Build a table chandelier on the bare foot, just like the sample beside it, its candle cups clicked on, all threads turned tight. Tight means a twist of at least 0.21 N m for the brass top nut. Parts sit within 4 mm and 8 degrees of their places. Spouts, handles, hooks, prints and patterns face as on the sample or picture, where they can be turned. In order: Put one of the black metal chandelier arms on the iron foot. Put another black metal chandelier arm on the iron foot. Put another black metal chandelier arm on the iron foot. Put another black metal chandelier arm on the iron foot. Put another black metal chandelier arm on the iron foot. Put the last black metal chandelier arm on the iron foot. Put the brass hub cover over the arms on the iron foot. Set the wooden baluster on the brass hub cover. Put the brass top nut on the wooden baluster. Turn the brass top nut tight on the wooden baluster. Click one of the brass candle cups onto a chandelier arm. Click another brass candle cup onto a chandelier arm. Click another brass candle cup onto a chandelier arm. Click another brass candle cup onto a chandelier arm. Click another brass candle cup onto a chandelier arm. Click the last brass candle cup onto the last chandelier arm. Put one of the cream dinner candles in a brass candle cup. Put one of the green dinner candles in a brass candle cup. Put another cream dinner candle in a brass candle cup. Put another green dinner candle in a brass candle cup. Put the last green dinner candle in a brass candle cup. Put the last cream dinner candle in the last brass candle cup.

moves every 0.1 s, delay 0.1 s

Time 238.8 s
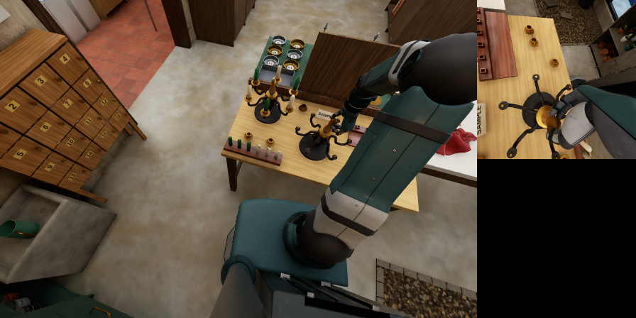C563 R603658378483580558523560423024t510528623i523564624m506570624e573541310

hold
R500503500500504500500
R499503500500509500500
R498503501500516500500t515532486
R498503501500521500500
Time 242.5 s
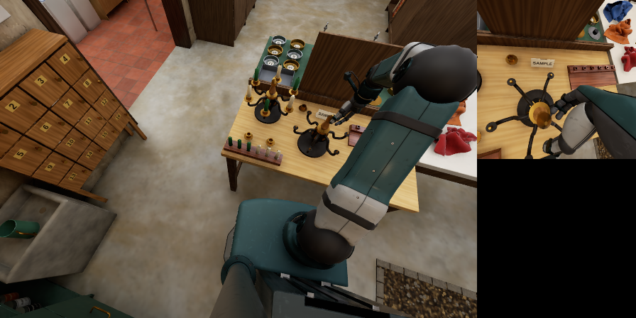C563 R604659380451580465565560546045t506511624i524572625m506571626e579551317

R496500503500445500500t508510500
R494500502500445500500
R491500501500445500500i501498500
R490501499499446500500
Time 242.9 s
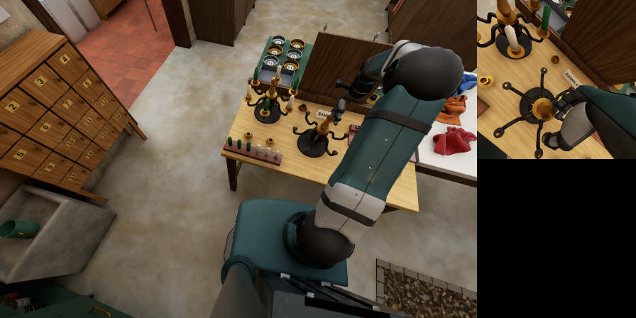C563 R604659380493580441509560580036t514521624i522574625m506571626e576553320

R490501496499450500500i502497500
R492501495499461500500i502496500
R495501495499475500500i502496500
R497500496499487501500i502496500
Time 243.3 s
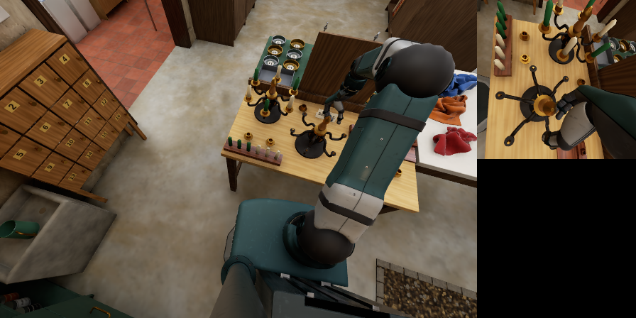C564 R603659381531580449459560569035t515522624i522573626m506571626e573551320

Ri503495500
hold
hold
hold
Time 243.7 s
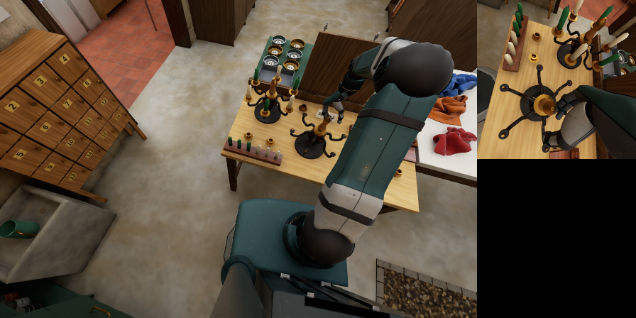C564 R603659381535580451454560566034t515522624i524572626m506571626e573551320

Ri501496499
hold
hold
R496500497499500500500
